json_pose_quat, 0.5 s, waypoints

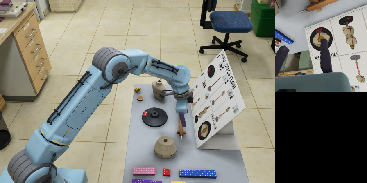R 457 -506 148, -6 -24 -97, 99 -17 -2, 72. Base. Camera -355 -374 971, 75 7 -66, 7 -100 -3
{"arm": {"position": [0.457, -0.506, 0.148], "rotation": [0.073, 0.758, 0.640, -0.102], "gripper": 0.072}, "base": [0.000, 0.000, 0.000]}

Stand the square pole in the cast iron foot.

{"arm": {"position": [0.512, -0.509, 0.128], "rotation": [0.126, 0.539, 0.828, -0.087]}}
